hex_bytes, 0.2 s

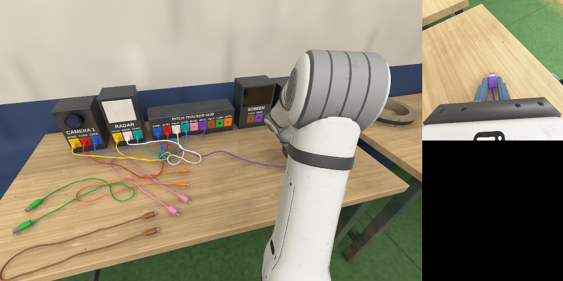R 346 506 498, 60 78 -16, -26 0 -97, 20. Base. Head -12 38. Camera 529, 0 61 79, 100 0 0

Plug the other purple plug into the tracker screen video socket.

8A8801734800800800FFF800800800800800
